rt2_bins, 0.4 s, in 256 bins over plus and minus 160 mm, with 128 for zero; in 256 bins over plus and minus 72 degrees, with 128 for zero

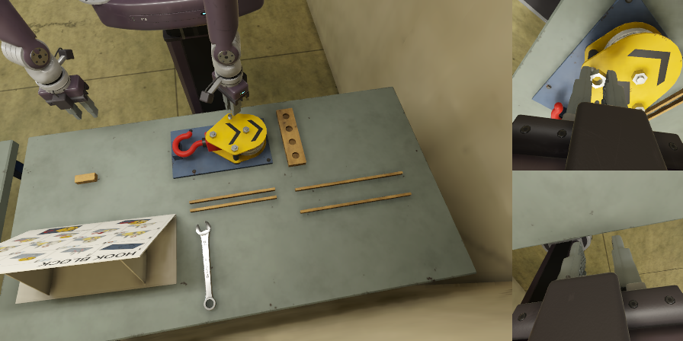R 266 -326 146, -1 0 -100, -1 -100 0, 35. L 305 91 128, 2 -1 -100, 84 54 1, 18. Base. Camera 812 81 816, -39 6 -92, 16 99 0

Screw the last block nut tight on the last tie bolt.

0 128 128 128 128 128 128 160 130 114 130 129 128 134 255 128 128 128
